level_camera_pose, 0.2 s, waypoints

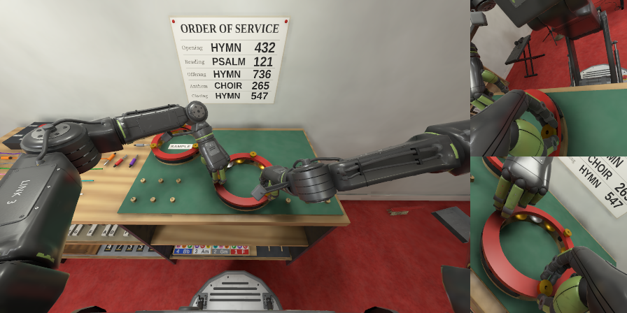R 106 445 270, -1 100 -1, -25 0 97, 19, tips 15 31 124, 24 65 125, 6 65 125, -10 40 65, -21 39 59. L -73 446 330, -1 100 -1, -61 1 79, 13, tips 15 -34 123, 23 -57 125, 6 -67 125, -10 -43 56, -22 -42 50. Base. Head 0 46. Camera 515, 0 72 70, 100 0 0
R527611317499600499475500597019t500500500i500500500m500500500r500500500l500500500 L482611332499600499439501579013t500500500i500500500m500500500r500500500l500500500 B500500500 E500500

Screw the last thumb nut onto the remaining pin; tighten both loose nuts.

R527612317499600499493501600002t503528488i497484494m499486494r500500498l500500498 L482612332499600499439500580000t503474489i498507497m499520492r500501501l501500500
